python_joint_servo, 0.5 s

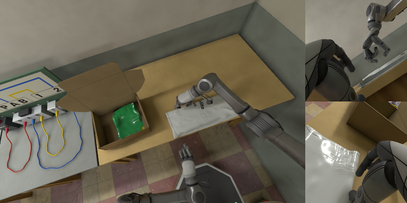R joints 44 12 -19 70 -122 84 125, 633 22 866, 0 0 -100, 10 100 0, 17, tips 16 27 122, 18 75 124, 7 46 80, -11 43 71. L joints 23 41 -101 113 -77 -96 110, 399 105 839, 84 -7 -53, -53 5 -85, 31, tips 14 -18 123, 16 -84 124, 7 -47 81, -11 -43 71. Torso joints 738. Base. Camera 339 206 1693, 43 -1 -90, -28 -95 -12
right.servo_j([0.771, 0.210, -0.332, 1.214, -2.134, 1.472, 2.187])
right.gripper.move(0.017)
right.move_thumb(0.016, 0.027, 0.122)
right.move_index(0.018, 0.075, 0.124)
right.move_middle(0.007, 0.046, 0.080)
right.move_ring(-0.011, 0.043, 0.071)
left.servo_j([0.405, 0.710, -1.760, 1.971, -1.348, -1.680, 1.928])
left.gripper.move(0.031)
left.move_thumb(0.014, -0.018, 0.123)
left.move_index(0.016, -0.084, 0.124)
left.move_middle(0.007, -0.047, 0.081)
left.move_ring(-0.011, -0.043, 0.071)
torso.move(0.738)
base.move(0.000, 0.000, 0.000)

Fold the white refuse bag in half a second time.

right.servo_j([0.793, 0.207, -0.361, 1.174, -2.106, 1.446, 2.163])
right.move_thumb(0.016, 0.028, 0.122)
right.move_index(0.017, 0.074, 0.123)
right.move_middle(0.007, 0.047, 0.080)
right.move_ring(-0.011, 0.043, 0.072)
left.servo_j([0.404, 0.710, -1.761, 1.968, -1.349, -1.680, 1.931])
left.move_thumb(0.014, -0.018, 0.122)
left.move_index(0.016, -0.083, 0.124)
left.move_middle(0.006, -0.047, 0.080)
torso.move(0.739)
